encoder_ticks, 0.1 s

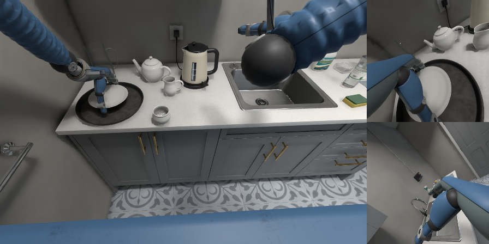R joints 141 28 45 141 55 108 42, 627 -307 424, 97 -3 -25, -3 -100 0, 154, tips 26 -17 196, 37 167 199, 7 168 200, -22 168 194. L joints 125 9 -2 92 -43 6 34, 810 346 50, 1 -2 -100, -100 1 -1, 154, tips 26 32 186, 37 -185 187, 8 -184 188, -22 -179 188. Torso joints 349. Camera 102 -3 602, 68 -4 -74, -5 -100 0
3650,2362,2556,3654,2678,3282,2526,154,26,-17,196,37,167,199,7,168,200,-22,168,194,3471,2147,2020,3092,1559,2120,2441,154,26,32,186,37,-185,187,8,-184,188,-22,-179,188,349

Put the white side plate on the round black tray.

3649,2361,2556,3655,2678,3283,2528,154,26,-17,196,37,167,199,7,168,200,-22,168,194,3437,2104,1980,3083,1550,2164,2489,154,26,13,192,36,-164,195,8,-178,190,-22,-179,187,349
